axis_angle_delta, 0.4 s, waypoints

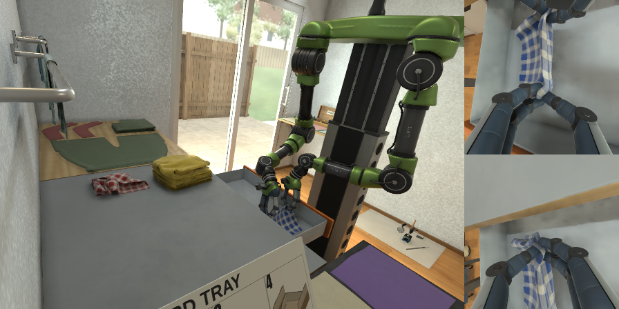R 370 -50 776, 39 37 -84, -3 -91 -41, 0, tips 0 -10 144, 12 3 146, -12 3 146. L 228 -44 776, 39 36 -85, -4 -91 -41, 0, tips 0 7 143, 12 -6 146, -12 -1 145. Base. Camera 1097 499 1382, -61 -70 -36, -78 62 12

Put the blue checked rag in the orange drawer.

right position: -0.1 -2.4 -1.3; rotation: 1.00 -0.03 0.00 6.0; gripper: 0.0; thumb: 0.0 2.9 -1.9; index: 0.0 -2.3 -1.4; middle: 0.0 -2.4 -1.4
left position: -0.1 -2.4 -1.3; rotation: 1.00 -0.05 0.01 5.9; thumb: 0.0 -2.5 -1.5; index: 0.0 2.3 -1.3; middle: 0.0 2.1 -1.3
base: 0.0 0.0 0.0
